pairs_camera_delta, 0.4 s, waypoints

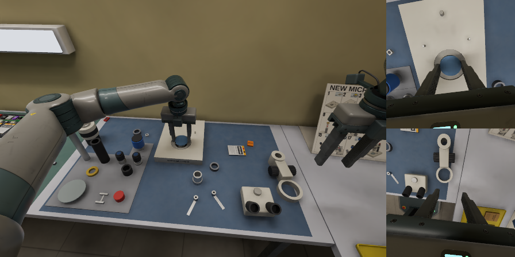R 378 86 458, 0 76 66, 100 6 -7, 60. L -52 46 751, 1 68 73, 100 6 -7, 56. Base. Camera 579, 0 -75 -66

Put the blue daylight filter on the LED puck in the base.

R: position x=-2 y=-1 z=-1 | L: position x=-2 y=+0 z=+0 grip=-10 | base forward=+0 left=+0 turn_left=+0.0
